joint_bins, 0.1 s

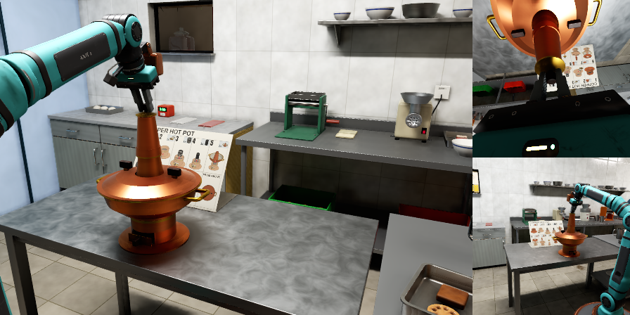R joints -32 -10 85 0 81 0, 527 288 419, 35 21 -91, -52 85 0, 18. Camera 14 -687 591, 64 72 -29, 75 -66 0

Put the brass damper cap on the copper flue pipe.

128 128 128 128 128 128 0
